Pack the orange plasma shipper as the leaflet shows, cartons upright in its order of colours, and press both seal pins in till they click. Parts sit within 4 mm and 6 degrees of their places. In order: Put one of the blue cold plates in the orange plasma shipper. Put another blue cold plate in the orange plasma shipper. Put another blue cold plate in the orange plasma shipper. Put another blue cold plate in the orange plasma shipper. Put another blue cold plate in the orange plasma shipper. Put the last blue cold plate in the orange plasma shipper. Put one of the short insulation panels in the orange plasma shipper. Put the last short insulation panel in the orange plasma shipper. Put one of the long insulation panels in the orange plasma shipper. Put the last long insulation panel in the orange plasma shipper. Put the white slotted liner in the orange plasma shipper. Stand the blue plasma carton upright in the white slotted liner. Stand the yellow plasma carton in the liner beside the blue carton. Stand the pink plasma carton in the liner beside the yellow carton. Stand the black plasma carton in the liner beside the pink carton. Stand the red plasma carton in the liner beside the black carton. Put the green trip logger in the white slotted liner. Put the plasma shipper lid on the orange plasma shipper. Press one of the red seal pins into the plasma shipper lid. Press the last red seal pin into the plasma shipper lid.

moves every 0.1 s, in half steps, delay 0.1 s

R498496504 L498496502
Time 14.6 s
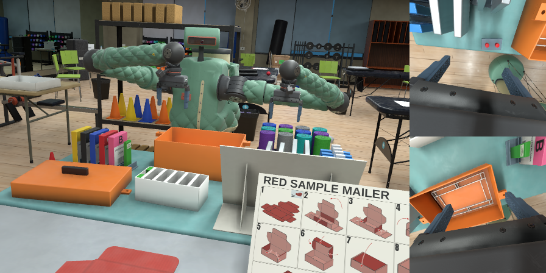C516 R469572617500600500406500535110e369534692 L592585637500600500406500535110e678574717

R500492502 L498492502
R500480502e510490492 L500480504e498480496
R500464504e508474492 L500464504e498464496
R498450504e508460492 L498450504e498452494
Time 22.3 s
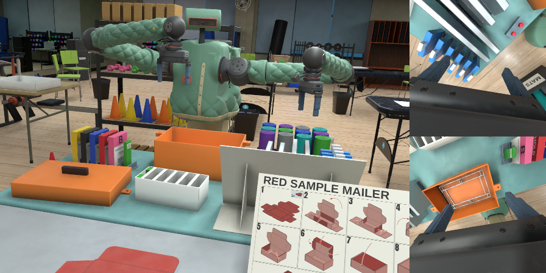C516 R469547616500600500406500535110e368510692 L609570605502600499479501598110e676536711

L522502496500510500500e498520492
L524502496500510498500e500518494
L524504496500510498500e500518494
L524502498498508500500e500516494
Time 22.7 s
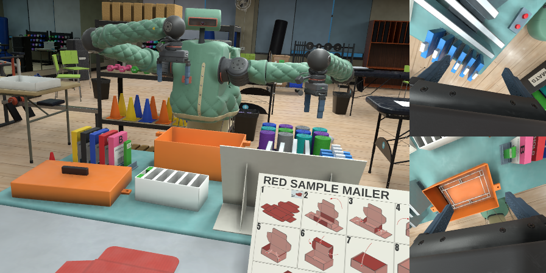C516 R469547617500600500406500535110e368510692 L613572604502600500486501599110e676536712

L524502498498508500500e500516496
L524502498500510498500e498514492
L522506500500508498500e498512492
L522506500500508500500e500514494
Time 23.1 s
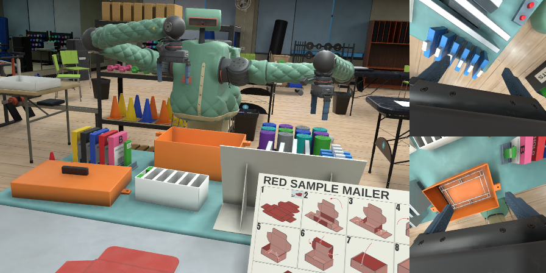C516 R469547617500600500406500535110e368510692 L619573603502600499493501600110e677537714

L522504500500508500500
L522504498500508500500
L522506500500508500500e500512494
L520506502500508500500e500518494
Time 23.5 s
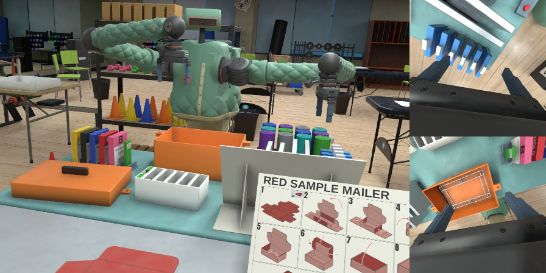C516 R469547616500600500406500535110e368510692 L624575602502600499499501600110e678537716

L520504500500508500500e498514492
L520506500500506500500e500510496
L518506502500506500500e498510492
L518506502500508500500e498510492
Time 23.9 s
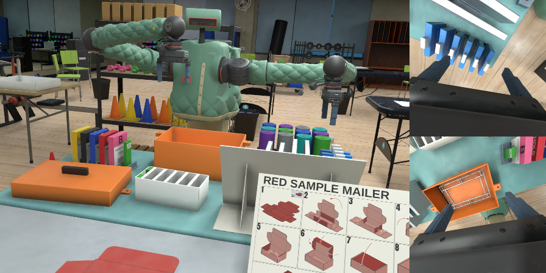C516 R469547616500600500406500535110e368510692 L629577602502600499505501600110e678538718

L518506502500506500500e500510496
L518506502500506500500e500510496
L516506502500506500500e498510492
L516506502500506500500e498508492
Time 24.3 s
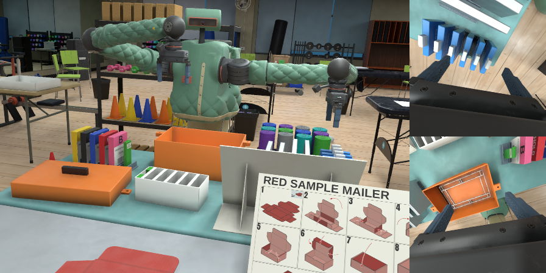C516 R469547616500600500406500535110e368510692 L633580602501600500510500599110e679540719

L514506502500506500500e498510490
L512506502500506500500e498510492
L512506502500504500500e498508492
L512506502500504500500e498508490
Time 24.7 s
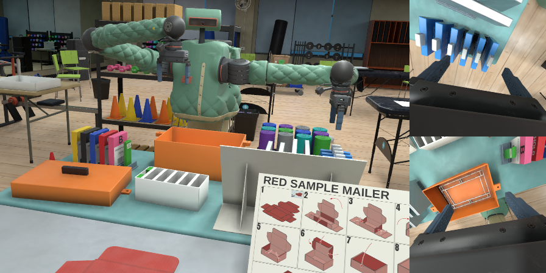C516 R469547616500600500406500535110e368510692 L636582602501600500515500599110e679541720

L510504502500504500500e498508490
L510504504500504500500e498508490
L510502504500504500500
L508502502500504500500
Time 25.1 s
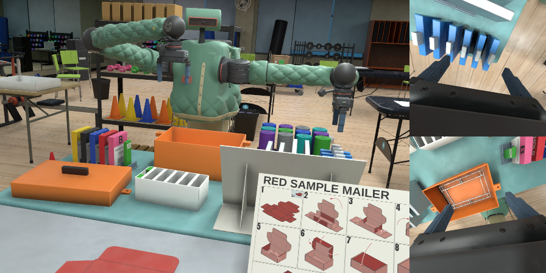C516 R469547616500600500406500535110e368510692 L639584602501600500518500598110e680542721

L506502502500504500500
L506504502500504500500
L506502504
L504500504500502502500e498508490
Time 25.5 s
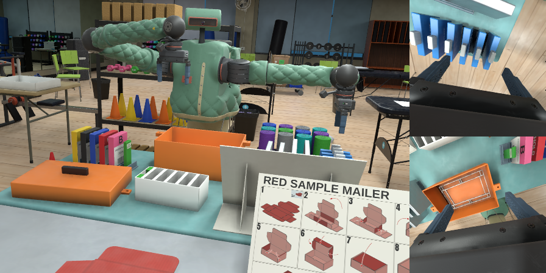C516 R469547616500600500406500535110e368510692 L641585602501600500521500598110e680542722

L504500502e498510488
L504500502500502500500e496508486
hold
L500498504
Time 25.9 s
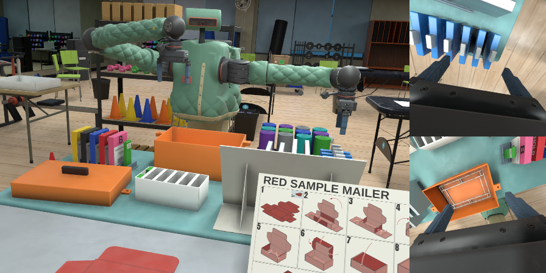C516 R469547616500600500406500535110e368510692 L642586602500600500522500598110e680543722

hold
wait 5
L498494504
L498492504
hold
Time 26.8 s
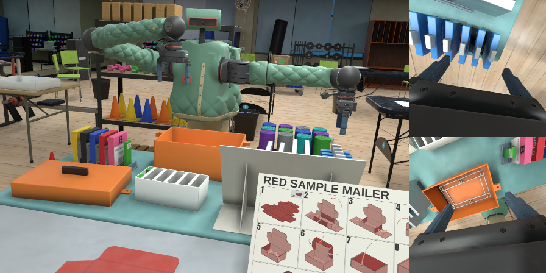C516 R469547616500600500406500535110e368510692 L642586602500600500522500598110e680543723

hold
R482496506500500500460 L498510504500502500460
R462496509500500500460 L498526504498502500460
R432500513500500500460 L498540504498500500460
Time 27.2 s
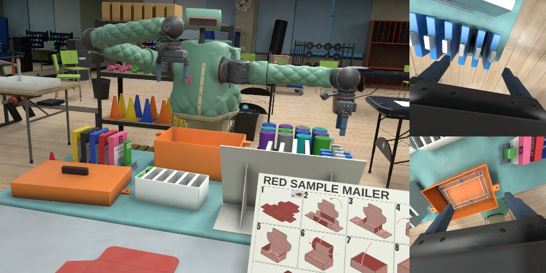C516 R465547617500600500406500535085e365510694 L642589602500600500523500597107e680543723

R408506516500498500460e445514533 L500550504500500500460
R398516516500500500470e439520539 L500540502500500500460
R400528518500500500500e441528539 L500524502500500500466
R404544516e443540537 L500512504
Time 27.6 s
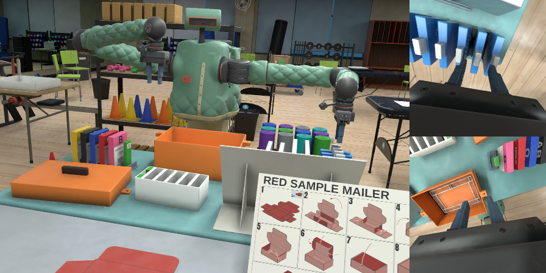C516 R447550620500600500406500535036e354512701 L642598602500600500523500597035e680543724

R410554514500498500500e447540537
R416564514 L500496502
R420570514
R420570514
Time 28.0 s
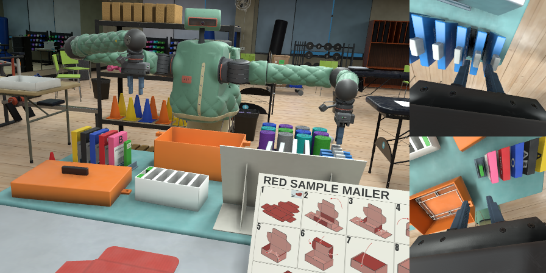C516 R427563622500600500406500534036e340520712 L642599602500600500523500597032e680543724

R420570514e461544535
R418572514e461540539
R420570514498498500500e465540537
R422568514e469540535
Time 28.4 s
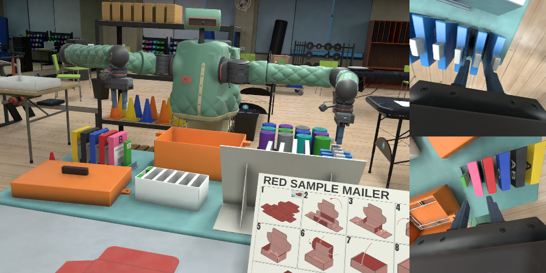C516 R410579625500600500406500534036e330530722 L642599602500600500523500597032e680543724

R422572514e471540535
R430562511
R440554511500500500500
R458536509
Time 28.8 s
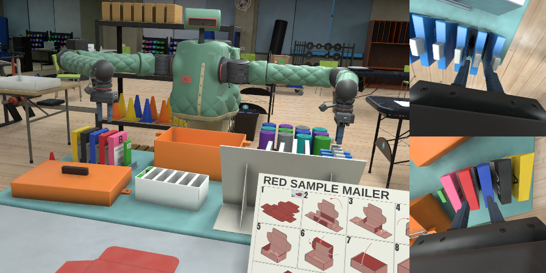C516 R394595627500600500406500533036e322538731 L642599602500600500523500597032e680543724

R474520507
R486508504
hold
hold
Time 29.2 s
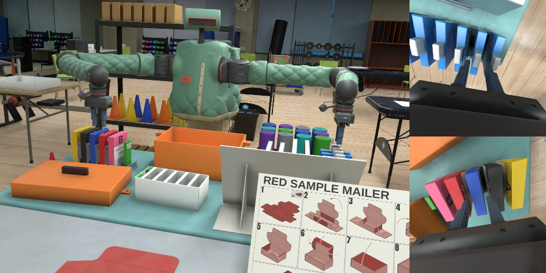C516 R388599628500600500405500533036e320541735 L642599602500600500523500597032e680543724

hold
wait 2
R500494504
hold
hold
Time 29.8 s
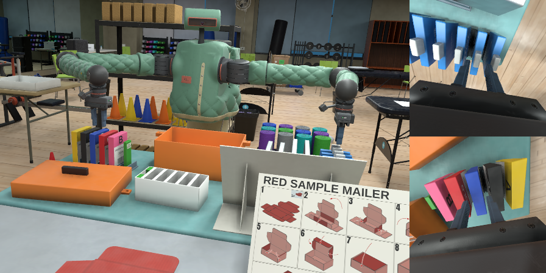C516 R389599628500600500405500533036e320541735 L642599602500600500523500597032e680543724

R498496504
hold
L498498502
R500498502 L498508502
L498520500498498500500
L498532500
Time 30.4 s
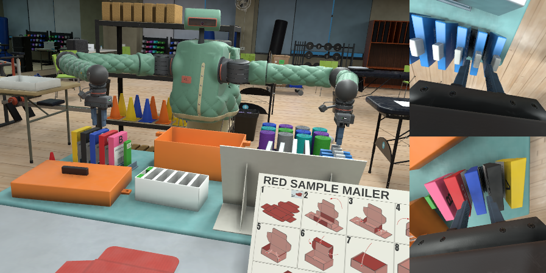C516 R389599628500600500405500533036e320541735 L642600602500600500523500597032e680543723

L498540502
L500534504
L500520502
L498506502
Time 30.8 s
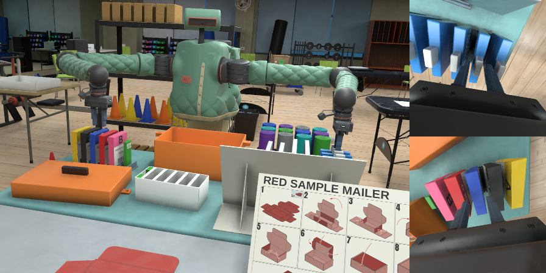C516 R389599628500600500405500533036e320541735 L642609602500600500522500598032e680543723

hold
hold
L500496504500500500468
hold
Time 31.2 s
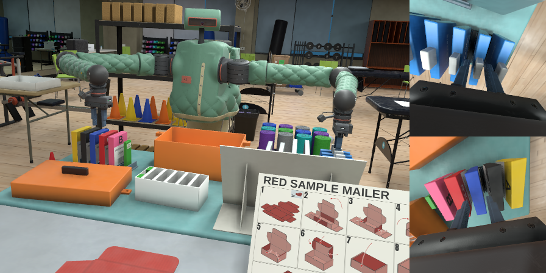C516 R389599628500600500405500533036e320541735 L642610602500600499522501597032e680543723

hold
hold
hold
hold
L498480502
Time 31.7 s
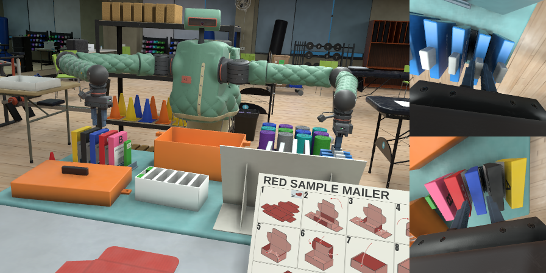C516 R389599628500600500405500533036e320541735 L642610602500600500522500597014e680543723

L498460502
L500428502
L500400502
L498388502e496504482
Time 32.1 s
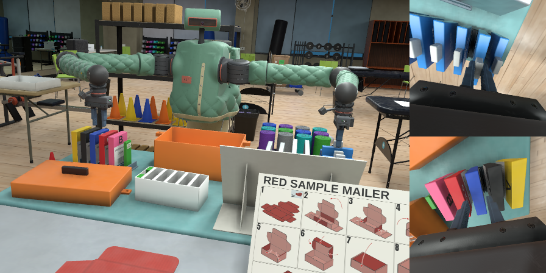C516 R389599628500600500405500533036e320541735 L642600602500600500522500597014e680543724

L496388502e494506478
L486388504e493504472
L470394507500498500500
L442410513500490500500
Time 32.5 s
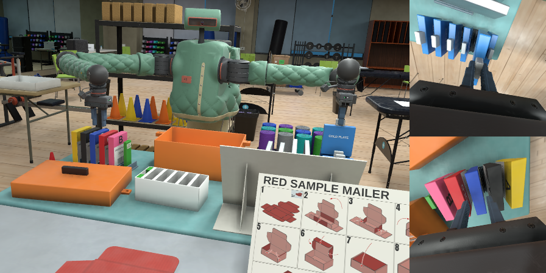C516 R389599628500600500406500533036e320541735 L640576602500600500522500598014e680544722

L420434516500482500500
L404460520500476500500
L396480522498474500500
L394490524500472500500
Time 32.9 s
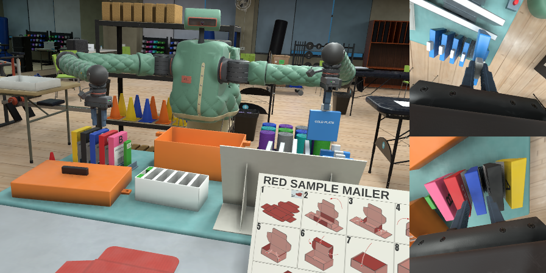C516 R388599628500600500406500533036e320541735 L622565606500600500507500600014e678543716

L394494524500472500500
L394496522500472500500
L394496524500472500500
L392496524500472502500
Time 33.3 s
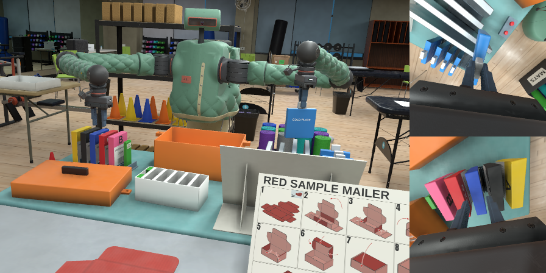C516 R389599628500600500405500533036e320540735 L599565610501600500486501599014e675542708

L392496524500472502500
L394498524500472500500e463498433
L394498524500474500500e459494431
L394496524500474500500e459496429
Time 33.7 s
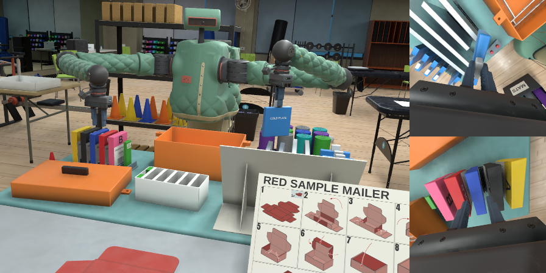C516 R389599628500600500405500533036e320540735 L576565615501600500465501594014e669542697

L392498524500472500500e451498423
L394498524500472500500e447498423
L394498522500472502500e441492423
L394498524500472502500
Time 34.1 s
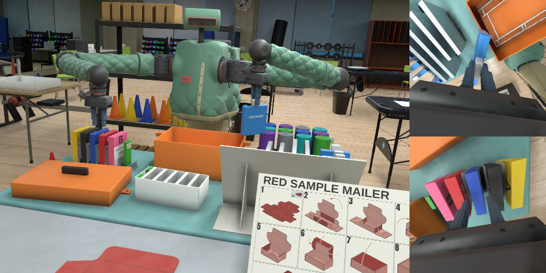C516 R389599628500600500405500533036e320540735 L553566620501600500446501584014e660541682

L392496524500472500500
L392498524500472500500
L394498524500472500500
L398498524500474500500e423494429
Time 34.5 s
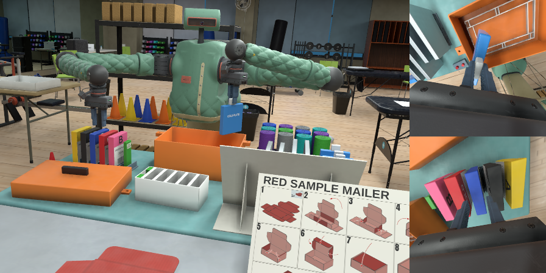C516 R389599628500600500405500533036e320540735 L529567624501600500429501571014e647540666

L396498524500474502500e415488430
L394496524500472502500
L396498524500472500500
L394498524500472500500
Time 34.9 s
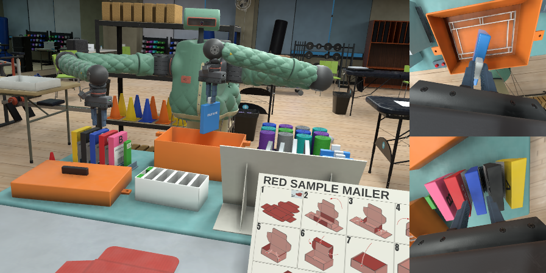C516 R389599628500600500405500533036e320540735 L503567629500600500415500552014e625537649

L392498524498472500500
L394498524498472500500e395490446
L398498524500474500500e399492452
L408498522500476502500e403496460
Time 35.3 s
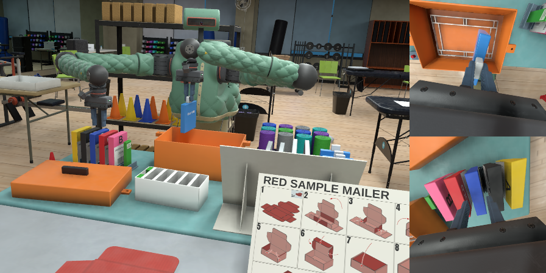C516 R388599628500600500405500533036e320540735 L482568633501600500406501535014e609535639

L424500519500480502500e421500470
L454506513500488500500e446506481
L480510506e470512489
L496506502500498502500e488510496
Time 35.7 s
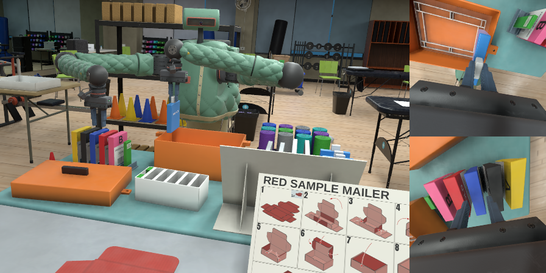C516 R388599628500600500405500533036e320540735 L468570636501600500403501523014e593534633

Le494508498
hold
hold
hold
hold
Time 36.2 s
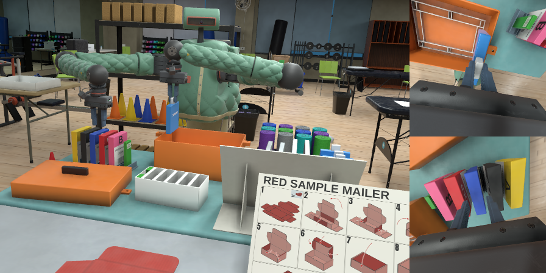C516 R388599628500600500406500533036e320540735 L468571636500600500403500523014e592535633

L502496502
L504496500
hold
L502496502
hold
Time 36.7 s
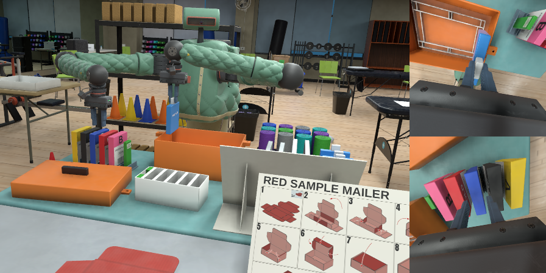C516 R388599628500600500405500533036e320540735 L468571636500600500403500523014e592535633

hold
L502512502
L502532504
L502554504
L502572502
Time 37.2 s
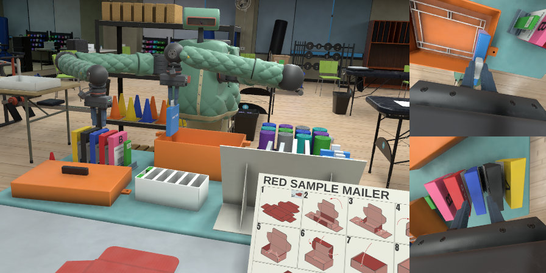C516 R388599628500600500405500533036e320540735 L468575636500600500403500523014e593537633

L502582502e498544498
L502582504e496538498
L502570504
L502552502
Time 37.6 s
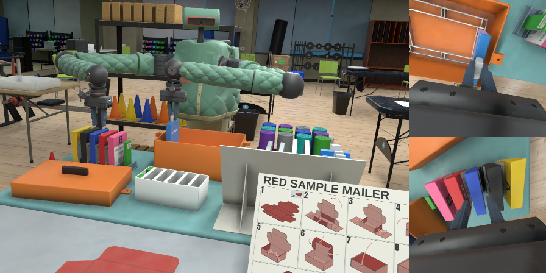C516 R388599628500600500405500533036e320541735 L468595637500600500403500523014e594547633

L500534502
L500526504
L500520502
L500516502
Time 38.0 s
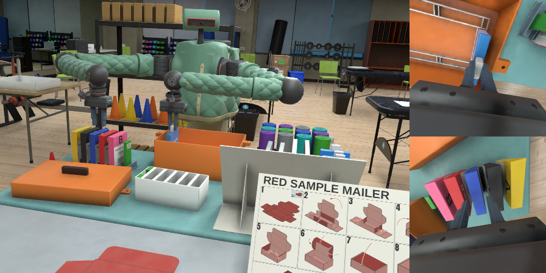C516 R388599628500600500405500533036e320541735 L468603637500600500403500523014e594550633

hold
L502498502
hold
hold
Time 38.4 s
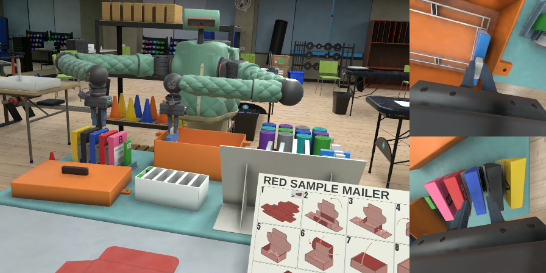C516 R388599628500600500405500533036e320541735 L468605637500600500403500523014e594552633

L502496502
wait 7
L502496502500500500510
L502498502
hold
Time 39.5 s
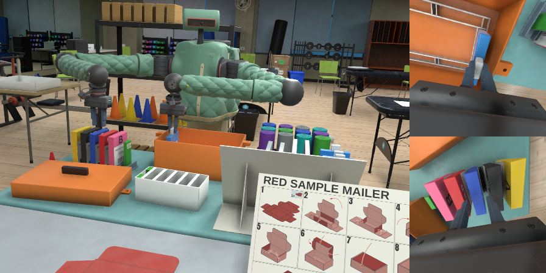C516 R388599628500600500405500533036e320541735 L468605637499600500403499522014e594552633

hold
hold
L500488502
L500472502498500498500
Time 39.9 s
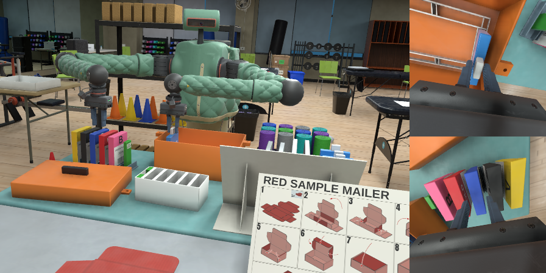C516 R388599628500600500405500533036e320541735 L468605637500600500403500522024e594552633

L504446500
L514418498500500500508
L536410493500504500500
L560420487500512500500e550466519
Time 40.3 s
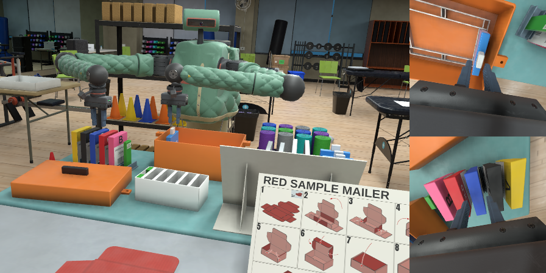C516 R388599628500600500405500533036e320541735 L470592636500600499403500523032e595547633

L582440480500518500500
L596466476500524500500
L605488474502528500500
L605496472502528500500
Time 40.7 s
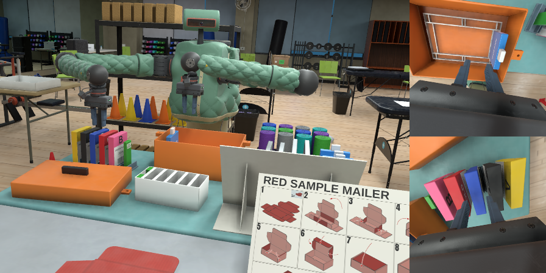C516 R388599628500600500405500533036e320541735 L489581631500600499407500538032e611542640

L605498474500528498500e585504552
L605498474498528498500
L603498474500526498500
L605502474500526500500
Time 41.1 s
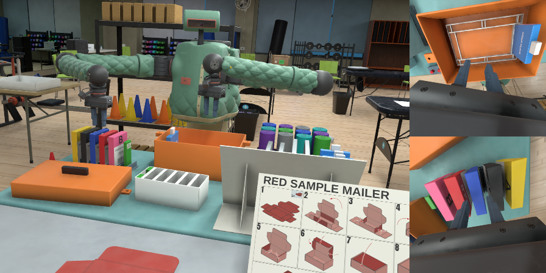C516 R389599628500600500406500533036e320541735 L512582625500600499418500557032e631543653

L605508474500528500500e567506559
L604510476500528498500
L605510474498528498500
L601512474498528500500
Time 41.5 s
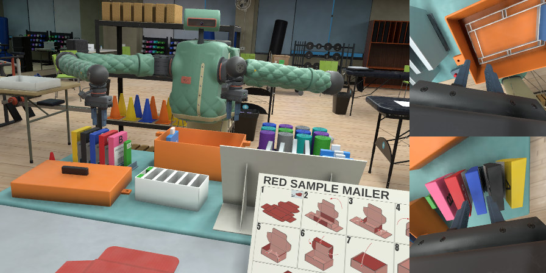C516 R389599628500600500405500533036e320541735 L535584619500600500431500573032e648544668

L601510474500528500500
L605510474500528498500
L600512476500528498500
L603512474500528498500
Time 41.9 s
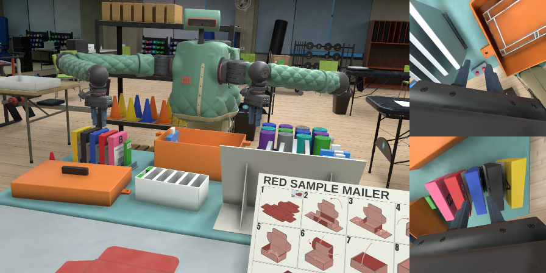C516 R389599628500600500406500533036e320541735 L558587612500600500449500586032e661546683

L600512476498528500500
L605512474498528500500
L605510474500528498500
L600512476500528498500
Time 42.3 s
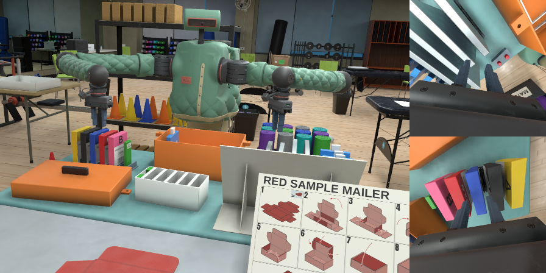C516 R389599628500600500406500533036e320541735 L581591606499600500468500595032e669546696

L600512476498526500500
L603510474498528500500
L601510474500528498500
L603512474500526498500
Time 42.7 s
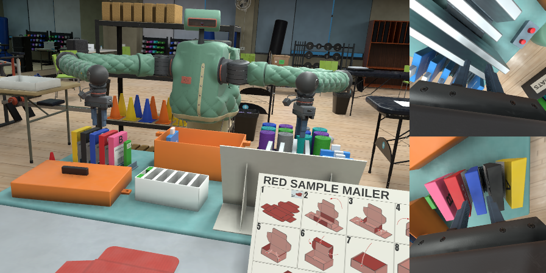C516 R389599628500600500406500533036e320541735 L604594600499600500489500599032e674545705

L605512474498528500500
L602512476498528500500
L594510478498526498500
L586508480500524498500
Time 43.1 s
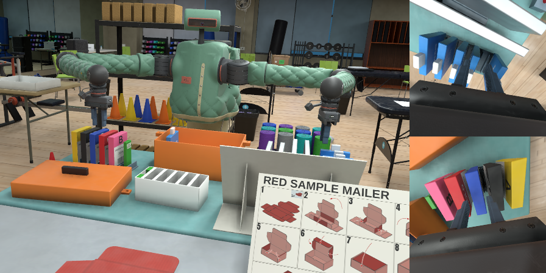C516 R389599628500600500406500533036e320541735 L627597594499600500510500599032e676545711

L562504485500518498500
L540502491498510498500
L520498496498504500500
L506496502500502500500
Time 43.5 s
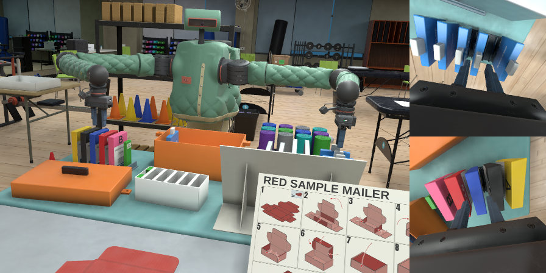C516 R389599628500600500406500533036e320541735 L639599591500600500521500598032e677544713

hold
hold
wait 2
L498496502
L496494502
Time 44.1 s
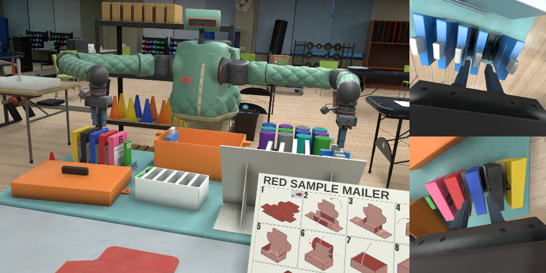C516 R389599628500600500405500533036e320541735 L640599591500600500522500598032e677544713

hold
hold
L498498504
L498508504
L498520504
